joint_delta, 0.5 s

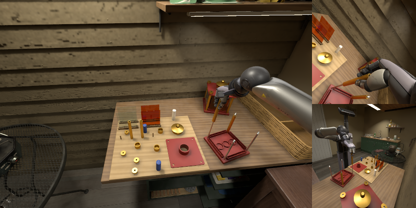R joints 122 59 69 86 90 63 -156, 590 -275 230, 2 0 -100, 100 5 2, 6, tips 13 28 105, 20 45 106, 5 48 106, -8 36 48. Torso joints 737. Base. Camera 137 -4 593, 79 -2 -61, -2 -100 0

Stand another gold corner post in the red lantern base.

R440523458546442407547494t501509498i499496499m499495498r500500500 B500500500
